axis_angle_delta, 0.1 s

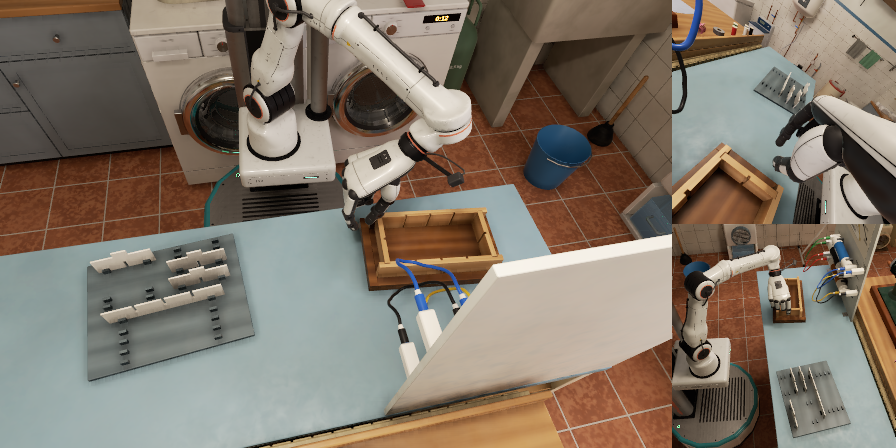R 520 189 929, 9 -9 -99, 12 -99 10, 3, tips 19 47 176, 30 86 178, 8 57 90, -14 53 83, -30 54 77. Camera 1043 23 1733, -54 11 -84, 13 99 5

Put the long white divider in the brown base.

position: 0.7 -4.0 0.5; rotation: -0.25 0.51 0.82 9.1; gripper: 0.4; thumb: 0.0 0.0 0.0; index: -0.1 0.0 0.0; middle: 0.0 0.0 0.0; ring: 0.0 0.0 0.0; little: 0.1 0.0 0.0
